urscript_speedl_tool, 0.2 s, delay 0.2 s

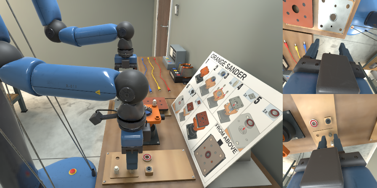R -20 390 342, 0 100 0, 6 0 -100, 26. L -66 340 757, -1 100 0, -100 -1 -7, 68. Base. Camera 443, 1 47 88, 100 -2 0

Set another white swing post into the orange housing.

speedl(in_tool([0.002, 0.002, 0.005, 0.00, 0.00, 0.00]), a=5) # right
rq_move(184) # right
speedl(in_tool([0.000, 0.000, 0.000, 0.00, 0.00, 0.00]), a=5) # left
rq_move(71) # left
set_base([0.000, 0.000, 0.00])
